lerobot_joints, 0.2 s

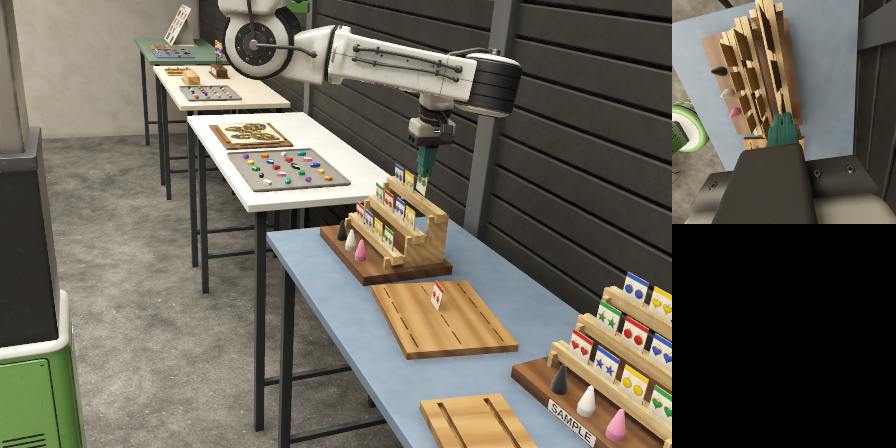R joints 28 83 -101 116 79 -76 0, 776 216 222, 0 12 -99, 100 0 0, 1. Torso joints 590. Base. Camera 50 -1043 671, 35 86 -38, 93 -36 5
{"j1.pos": 27.6, "j2.pos": 83.0, "j3.pos": -100.8, "j4.pos": 115.9, "j5.pos": 79.1, "j6.pos": -76.4, "j7.pos": -0.3, "grip.pos": 1, "t1.pos": 590.2, "forward.pos": 0.0, "left.pos": 0.0, "turn_left.pos": 0.0}

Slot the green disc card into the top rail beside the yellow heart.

{"j1.pos": 27.6, "j2.pos": 82.5, "j3.pos": -101.1, "j4.pos": 115.7, "j5.pos": 78.5, "j6.pos": -76.1, "j7.pos": -0.4, "grip.pos": 0, "t1.pos": 590.5, "forward.pos": 0.1, "left.pos": 0.0, "turn_left.pos": 0.0}
